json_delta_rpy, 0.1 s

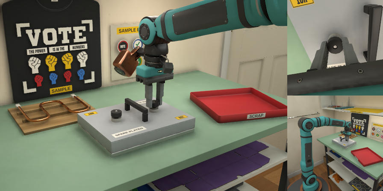R 679 41 77, 0 0 -100, -4 100 0, 29. Camera -69 590 432, 78 -53 -34, -56 -83 2

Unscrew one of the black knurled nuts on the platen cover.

{"arm": {"rotation": {"roll": 0.0, "pitch": 0.0, "yaw": 11.2}, "grip": 0.01}}
